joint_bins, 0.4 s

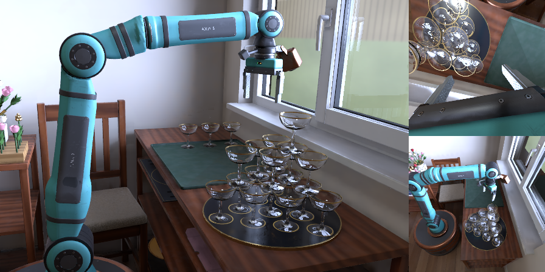R joints -31 2 82 0 96 -32, 581 316 1108, 0 -1 -100, -90 44 0, 110. Base. Camera 743 -934 1295, -26 93 -25, 96 28 3

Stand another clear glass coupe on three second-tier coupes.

98 126 140 128 118 160 255 128 128 128
